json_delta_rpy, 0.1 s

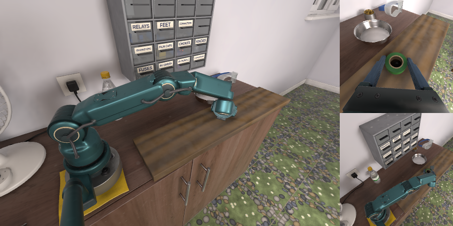R 532 -39 50, 70 41 -59, 51 -86 0, 61. Camera 49 -328 421, 45 66 -60, 83 -56 0

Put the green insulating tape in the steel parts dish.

{"arm": {"position": {"x": 0.1, "y": 0.1, "z": 3.1}, "grip": 0.64}}
